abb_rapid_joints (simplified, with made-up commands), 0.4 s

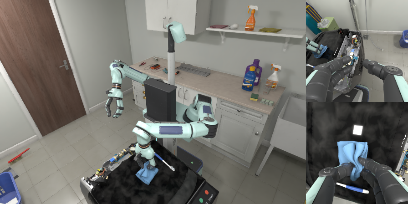R joints -33 -65 100 77 35 122 0, -557 -230 1027, 1 4 -100, -12 99 4, 1, tips 0 -15 177, 15 9 179, -15 9 179. L joints -51 -46 82 113 57 78 17, -497 140 1189, -55 -29 -79, -28 95 -15, 30, tips 0 27 176, 15 -25 178, -15 -26 178. Torso joints 538. Camera -961 -733 1869, 59 60 -54, 69 -73 -6
T_ROB_R: MoveAbsJ [-32.5,-65.4,100.3,76.7,34.5,122.3,0.3], v10, fine, tool0;
T_ROB_R: g_MoveTo 1.3;
T_ROB_R: Set_thumb [0.0,-14.8,177.4];
T_ROB_R: Set_index [15.2,9.4,179.4];
T_ROB_R: Set_middle [-15.2,8.7,179.1];
T_ROB_L: MoveAbsJ [-51.4,-46.4,81.8,113.3,56.5,77.9,17.1], v10, fine, tool0;
T_ROB_L: g_MoveTo 30.1;
T_ROB_L: Set_thumb [0.0,27.2,176.3];
T_ROB_L: Set_index [15.2,-25.2,178.1];
T_ROB_L: Set_middle [-15.2,-25.6,177.7];
Set_torso [538.0];

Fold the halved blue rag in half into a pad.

T_ROB_R: MoveAbsJ [-32.5,-65.6,100.2,76.9,34.7,122.1,0.2], v10, fine, tool0;
T_ROB_R: g_MoveTo 0.0;
T_ROB_R: Set_thumb [0.0,0.2,171.1];
T_ROB_R: Set_index [15.2,-3.3,174.4];
T_ROB_R: Set_middle [-15.2,-3.0,174.3];
T_ROB_L: g_MoveTo 30.5;
T_ROB_L: Set_thumb [0.0,27.3,177.1];
T_ROB_L: Set_index [15.2,-25.2,178.0];
T_ROB_L: Set_middle [-15.2,-25.4,177.7];
